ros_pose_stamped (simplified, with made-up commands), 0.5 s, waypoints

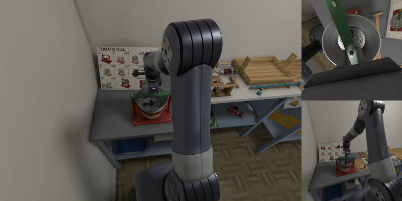R 517 21 194, 1 0 -100, 99 -11 1, 28. Base. Head -12 51. Camera 16 138 777, 62 -13 -78, -21 -98 0
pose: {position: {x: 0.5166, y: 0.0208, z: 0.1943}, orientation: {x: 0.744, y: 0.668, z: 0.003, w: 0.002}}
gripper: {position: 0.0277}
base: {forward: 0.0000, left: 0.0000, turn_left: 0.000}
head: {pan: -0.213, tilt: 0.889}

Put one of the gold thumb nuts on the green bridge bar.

pose: {position: {x: 0.5172, y: 0.0203, z: 0.1917}, orientation: {x: 0.744, y: 0.668, z: 0.003, w: 0.002}}
gripper: {position: 0.0437}
base: {forward: 0.0001, left: 0.0001, turn_left: 0.000}
head: {pan: -0.211, tilt: 0.889}
